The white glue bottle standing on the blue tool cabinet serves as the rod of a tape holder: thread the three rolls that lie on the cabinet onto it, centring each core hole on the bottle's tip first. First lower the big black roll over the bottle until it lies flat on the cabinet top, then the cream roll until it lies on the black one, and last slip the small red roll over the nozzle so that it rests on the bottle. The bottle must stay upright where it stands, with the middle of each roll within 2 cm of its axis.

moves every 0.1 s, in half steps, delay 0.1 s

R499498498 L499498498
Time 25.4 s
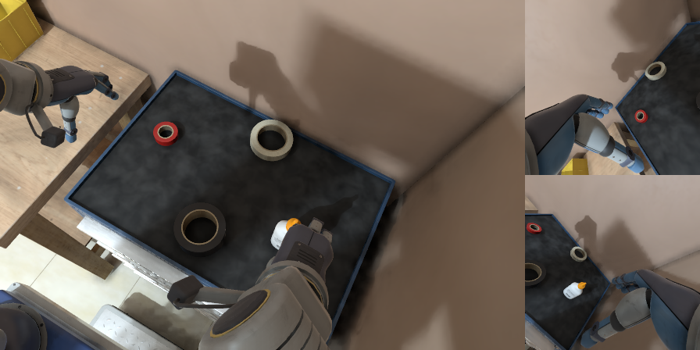C564 R520613275500600500547500588081t513490603i518589604m503590605r489590602e447570200 L443632338500600500453500412080t513510603i518411604m503411605r489410602e396568245

hold
Li501500500r500509501
Lm501500500r500536496
Li502500500m502500500r502554473
Lr502546457
Lr502523461
Lr501505479
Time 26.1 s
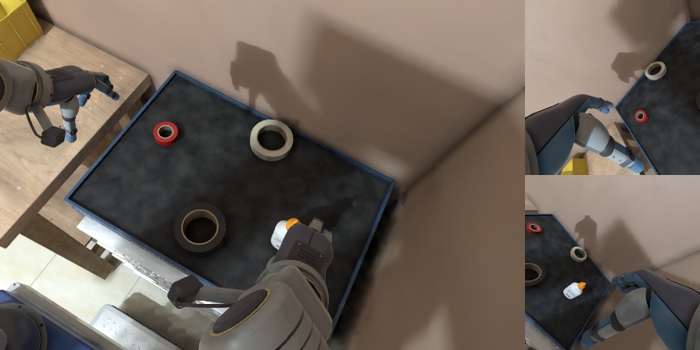C564 R520613275500600500547500588081t513490603i518589604m503590605r489590602e447570200 L443632339500600500453500412080t513510603i519411604m505411605r491462580e396568245

hold
Lt500499500i500501500m500501500r500499495
L507502497500500497500t500488501i500515501m500512500
L523508497501502494500
L545520495502504490500t500485501i500513500m500512500
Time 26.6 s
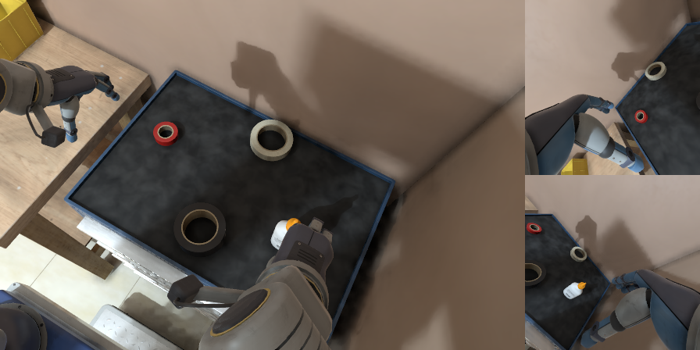C564 R520613275500600500547500588081t513490603i518589604m503590605r489590602e447570200 L443632339500600500453500412080t513510603i520412605m505411605r492467557e396568245

L566530496504506486500t500488500i500511500m500512500
L581536492505506481500t500494500i500505500m500511500
L587540484504504479500t500494500i500505500m500505500
L588546475502502478500t500499500i500501500
L584550471502500478500t500488499i500506500m500504499r500500499
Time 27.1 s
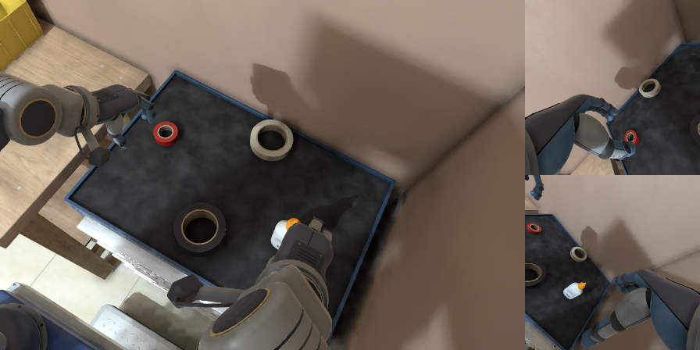C564 R520613275500600500547500588081t513490603i518589604m503590605r489590602e447570200 L460639337513599502450508414048t513492604i520431605m505431605r491466555e399567251

L581554463504498479500t500499500i500501500m500501500r501500500
L576556457505496481500t501485498i500508499m500509498r500500499
L567562449503492482500t500503500i500499500m500500501r500500501
L559566442505488483500i500498500
L545572438506484488500m500497501
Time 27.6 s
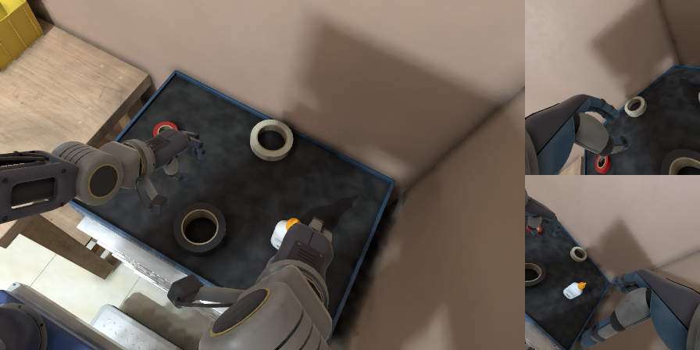C564 R520613275500600500547500588081t513490603i518589604m503590605r489590602e447570200 L484656327532594505455520413031t513481604i520438605m505437604r492466555e408568259

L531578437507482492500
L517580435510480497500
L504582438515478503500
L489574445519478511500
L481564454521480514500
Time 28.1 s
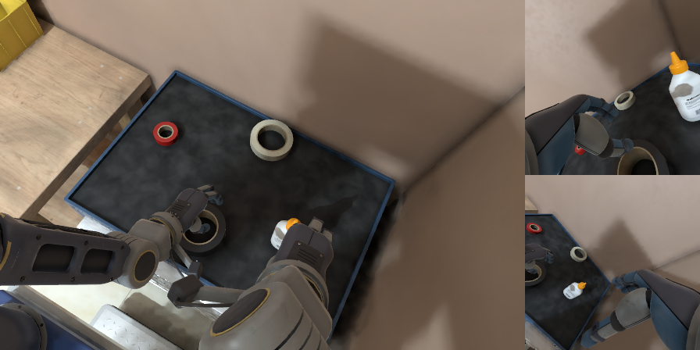C564 R520613275500600500547500588081t513490603i518589604m503590605r489590602e447570200 L491678311535592519472530409042t513488604i520433605m505434605r492466556e426573266

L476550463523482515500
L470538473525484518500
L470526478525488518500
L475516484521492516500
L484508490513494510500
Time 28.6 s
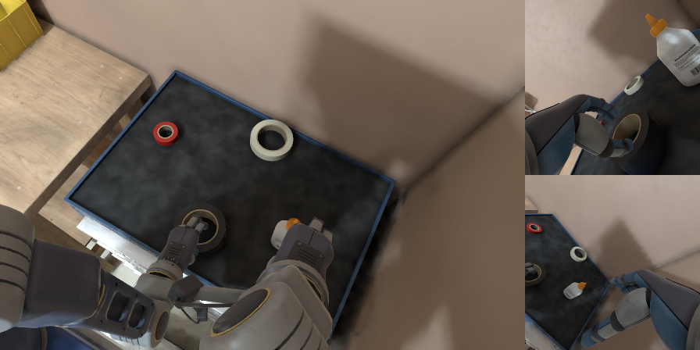C564 R520613275500600500547500588081t513490603i518589604m503590605r489590602e447570200 L484690302517589543480546413042t513488604i520433605m505434605r492466556e448583265

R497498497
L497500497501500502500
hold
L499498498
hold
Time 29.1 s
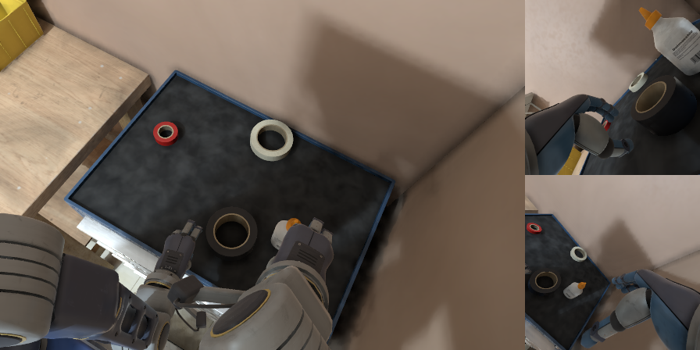C564 R520613275500600500547500588081t513490603i518589604m503590605r489590602e447570200 L482692301511587549480550416042t513488604i520433605m505434605r492466556e452586264

L502496499500502500500
L510490500500510500500
L523484500502518499500
L533484499502526499500
L539488497500530500500
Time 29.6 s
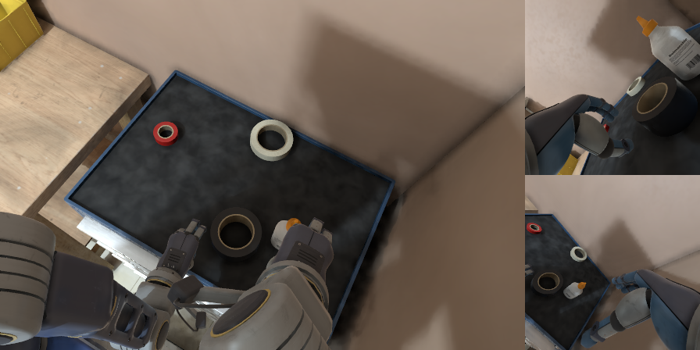C564 R520613275500600500547500588081t513490603i518589604m503590605r489590602e447570200 L485690302515586548474550418042t513488604i520433605m505434605r492466556e450584264

L543498499500532500500
L543508499499532498500
L534514498499528498500
L522514498500520500500
L510508497500510500500
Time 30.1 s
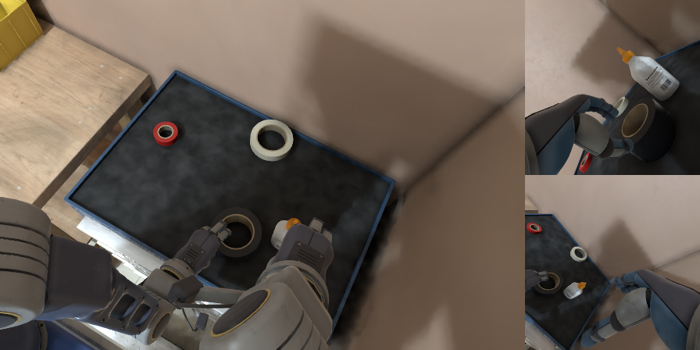C564 R520613275500600500547500588081t513490603i518589604m503590605r489590602e447570200 L496691301528587542452550428042t513488604i520433605m505434605r492466556e449585268

hold
hold
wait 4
L497496497
hold
hold
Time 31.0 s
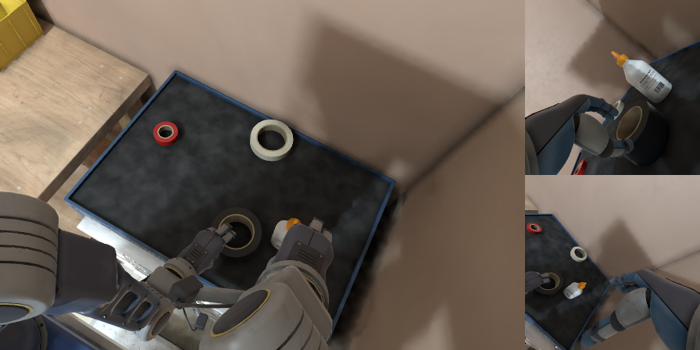C564 R520613275500600500547500588081t513490603i518589604m503590605r489590602e447570200 L498692301529587540449550430042t513488604i520433605m505434605r492466556e450586268

L499502498t500498500i500501500m500501500
L499514498t500494500i500505500m500505500
L499528498
L499540498i500505500m500505500
L499544498t500496500i500505500m500505500
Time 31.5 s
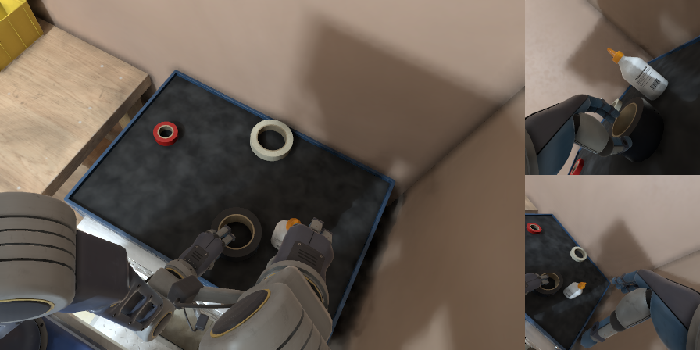C564 R520613275500600500547500588081t513490603i518589604m503590605r489590602e447570200 L498696301529587540449550430033t513483604i520438605m505438605r492466556e453588270

L499534498i500505500m500505500
L499522498t500497500i500505500m500505500
L497510497t500496500i500505500m500505500
Lt500502500i500505500m500505500
Lt500502500i500505500m500505500
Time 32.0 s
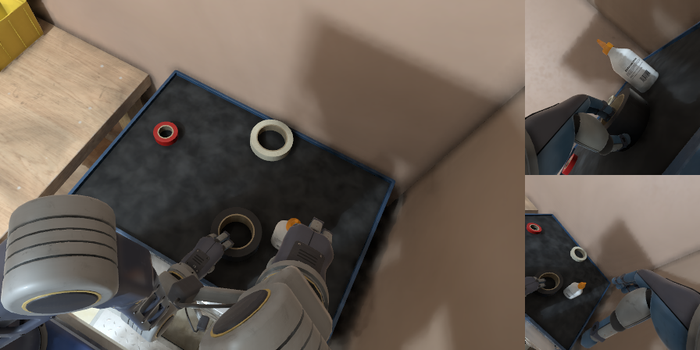C564 R520613275500600500547500588081t513490603i518589604m503590605r489590602e447570200 L498703301529587541449550430022t513480604i520445605m505444606r492466556e461596272

Lt500499500i500501500m500501499
Lt501491498i500501499m500502498r500500499
Lt501485497i499503499m500503498r500500497
Lt501484496i499505498m500506498
Li499506498
Li499507498m499508497r500500498
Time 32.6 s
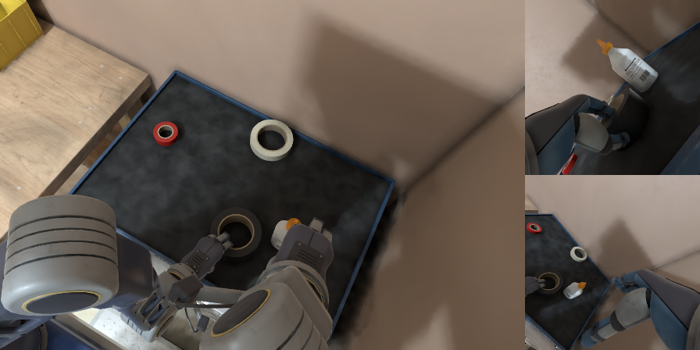C564 R520613275500600500547500588081t513490603i518589604m503590605r489590602e447570200 L498703301529587540449550430019t513478604i520446605m505446605r492466554e461596272

Lr500500498
L499494498r500500498
L499480498
L499460498r500500498
L499436498
L499416498
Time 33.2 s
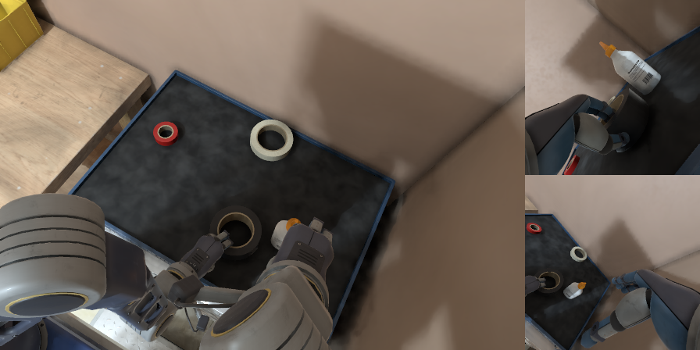C564 R520613275500600500547500588081t513490603i518589604m503590605r489590602e447570200 L498699301529587540449550430018t512478604i519447605m505447605r492466551e457592271

L499408498r500499498
L499406498
L496400498502502499500
L497392500502506499500
L506390498502508499500r500499499
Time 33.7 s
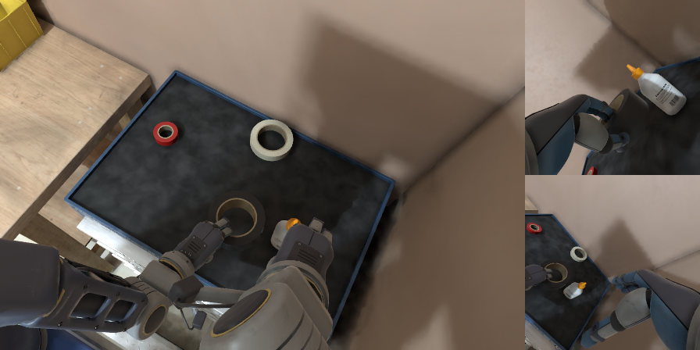C564 R520613275500600500547500588081t513490603i518589604m503590605r489590602e447570200 L498676301530587540449550430018t512478604i519447605m505447605r492465548e434575262

L522396495502508499500
L555426495500508500500
L585458494500510500500
L596486492502508499500
L591502491502506499500
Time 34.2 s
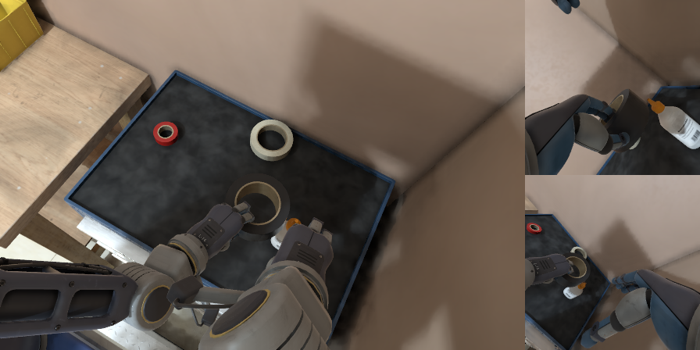C564 R520613275500600500547500588081t513490603i518589604m503590605r489590602e447570200 L509654300533587538443550434018t513478604i519447605m505447605r492464547e420570256

L569506493502506499500
L543504496
L519500498
hold
hold
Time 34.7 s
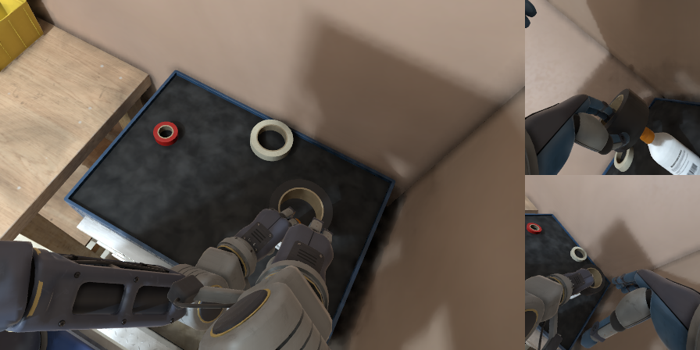C564 R520613275500600500547500588081t513490603i518589604m503590605r489590602e447570200 L525656299534587537441550437018t513478604i519447605m505447605r492464547e432574260

hold
L499512496
L499532493500500500500i500506498m500506498
L498552491
L495564491
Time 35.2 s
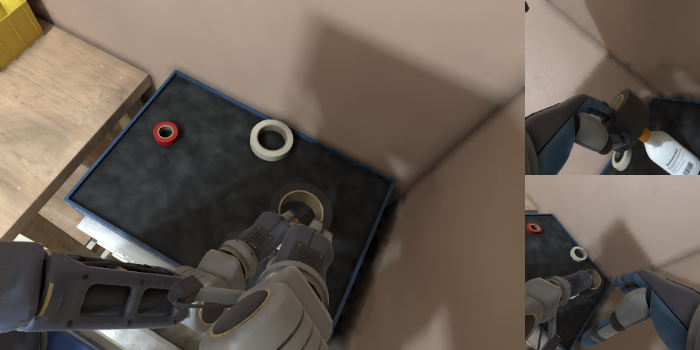C564 R520613275500600500547500588081t513490603i518589604m503590605r489590602e447570200 L525659298534587537441550437018t513478604i519447605m505447605r492464547e434575261

L495570491
L494568492
L496564495
L497564497
L497564497
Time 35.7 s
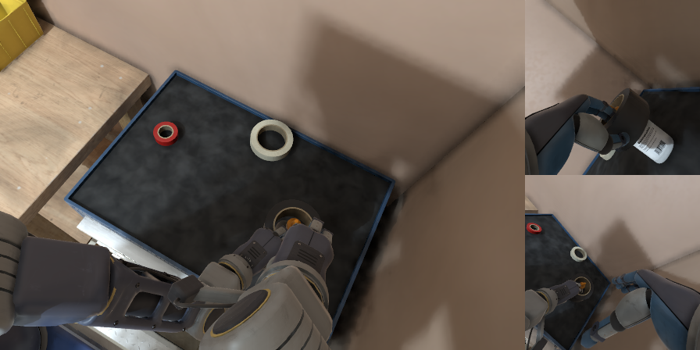C564 R520613275500600500547500588081t513490603i518589604m503590605r489590602e447570200 L525678297534587536441550437018t513478604i520447605m505447605r492464547e447583265

L499562498
L499562498e546544525
L499560498
L497552500
L497540497
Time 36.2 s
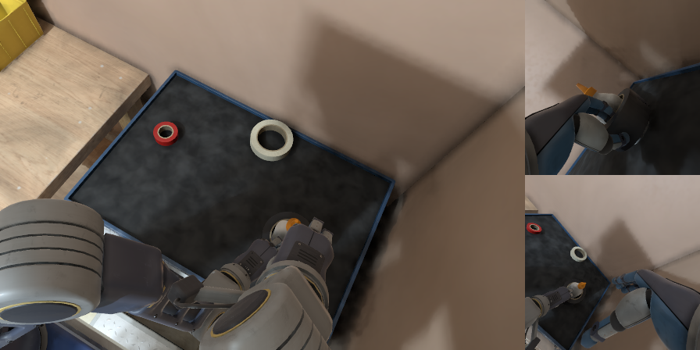C564 R520613275500600500547500588081t513490603i518589604m503590605r489590602e447570200 L525694297534587536441550437018t513478604i520447605m505447605r492464547e460594270

L497528497
L499516498
L497506500
hold
hold
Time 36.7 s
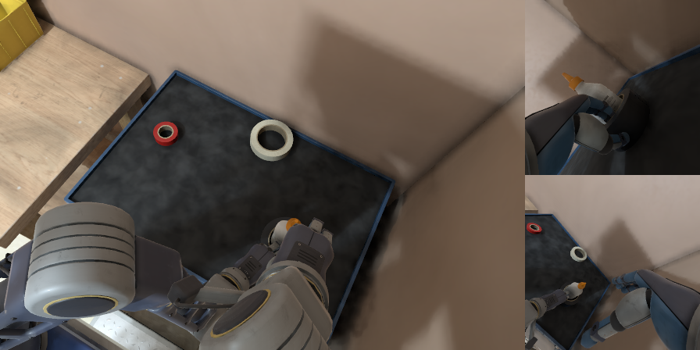C564 R520613275500600500547500588081t513490603i518589604m503590605r489590602e447570200 L525703297534587536441550437018t513478604i520447605m505447605r492464547e465600272

hold
L499498498500500500500t500493499i500503500m500503499
Lt500501500i500501500m500501500
L499498498t500502500i500498500m500498500
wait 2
Lm500499500
L499492498
L499480498
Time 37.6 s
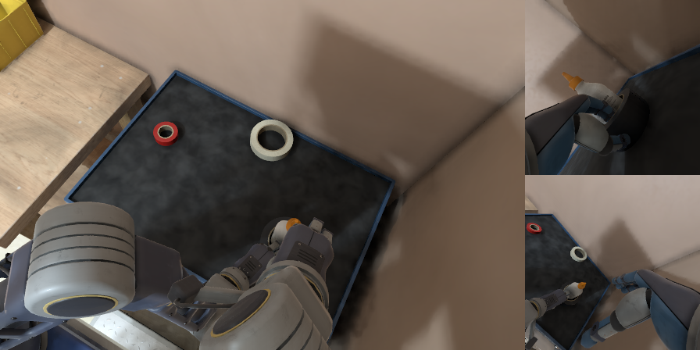C564 R520613275500600500547500588081t513490603i518589604m503590605r489590602e447570200 L525703297534587536441550437023t512480604i520445605m505445606r492464547e465600272

L492466499
L480456503
L466456512t500499500i500499500m500498500r500501502
L454464519i500498500r500501504
L451474519r500501504
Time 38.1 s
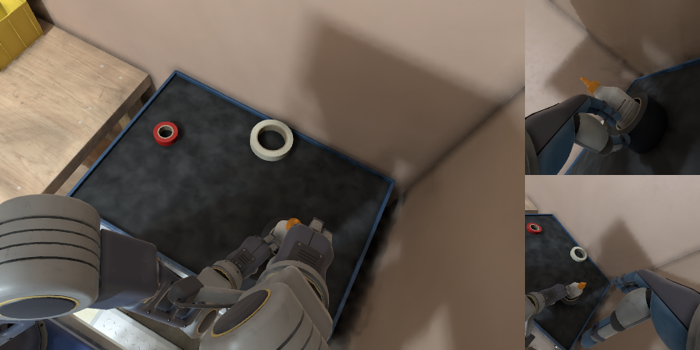C564 R520613275500600500547500588081t513490603i518589604m503590605r489590602e447570200 L520694299534587536441550437023t512480604i520444605m505443606r492465548e458592271

L462482513r500501505
L479488506r500501504
L491494502r500501504
hold
hold
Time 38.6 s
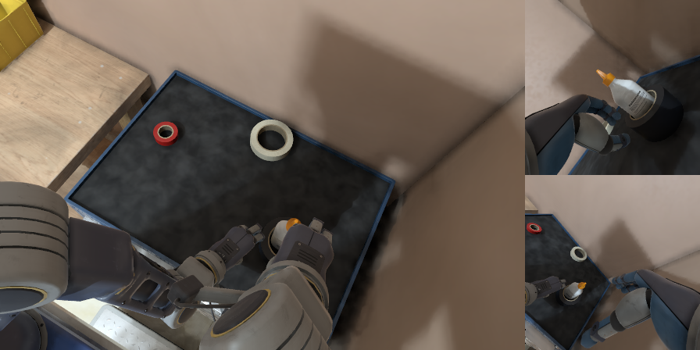C564 R520613275500600500547500588081t513490603i518589604m503590605r489590602e447570200 L513691302534587536441550437024t512480604i520443605m505442606r492466555e451588272

L494496515t500506500i500493500m500494499
L488494536498498501500m500493499
L483492565t500506500m500494500
L481492588497496503500
L483494603497494503500i500499500
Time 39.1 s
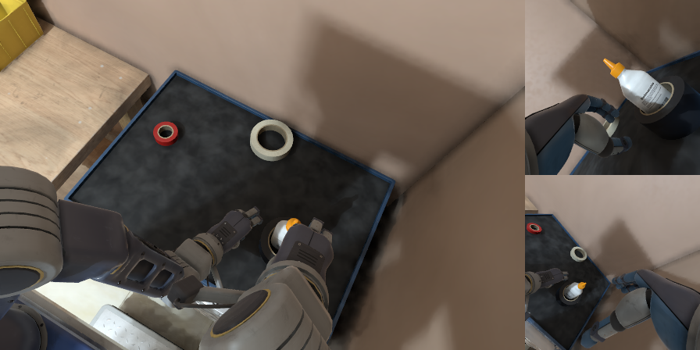C564 R520613275500600500547500588081t513490603i518589604m503590605r489590602e447570200 L511690312533587536441549436036t512485604i520436605m505436605r492466555e449587275

L488498607497494503500
L497504611497496503500
L504506610497496503500
L514510607497494503500
L523514605498494501500
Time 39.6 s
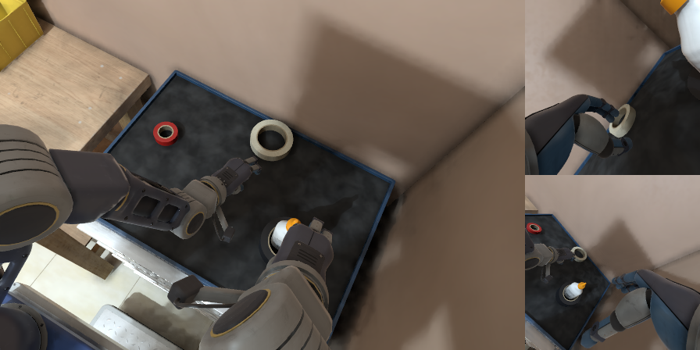C564 R520613275500600500547500588081t513490603i518589604m503590605r489590602e447570200 L510691342528589534443545431038t512486604i520436605m505435605r492466555e445590287

L528516598498496501500
L529516587498496501500
L526514564498496501500
L517510540
L509502518
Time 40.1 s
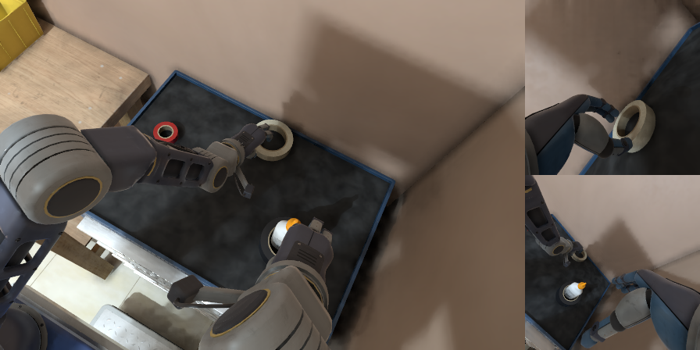C564 R520613275500600500547500588081t513490603i518589604m503590605r489590602e447570200 L518696365525591534445542428038t512486604i520436605m505435605r492466555e450601298

hold
hold
L499498498
L499500498t500495500i500505500m500505500
L499512498
L499526498m500505500
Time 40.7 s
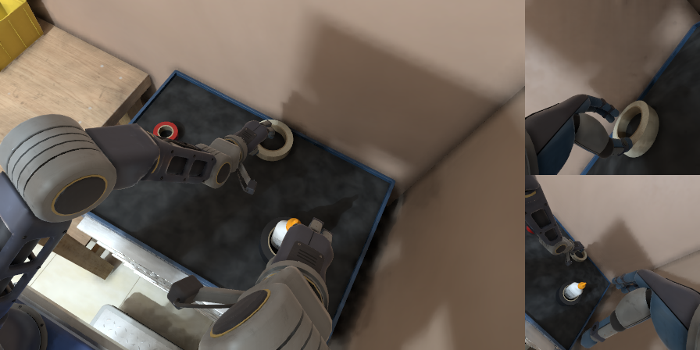C564 R520613275500600500547500588081t513490603i518589604m503590605r489590602e447570200 L519696366526591534445542428037t512485604i520436605m505436605r492466555e451603300

L499536498t500496500i500504500m500506500
L499540498t500496500i500504500m500505500
L499532498i500504500m500506500
L497520497t500496500i500504500m500506500
L497508497t500496500i500504500m500506500
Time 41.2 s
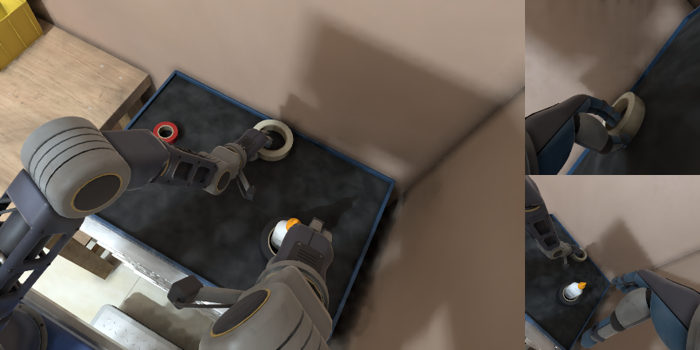C564 R520613275500600500547500588081t513490603i518589604m503590605r489590602e447570200 L519705366526591534445542428022t513479604i520444605m505445606r492466555e453609303

Lt500496500i500504500m500506499
L499500498t500501500i500505500m500501499
Li500505500
Lt500497500i500501500m500503499
Lt501492498i499501499m500505498r500500499
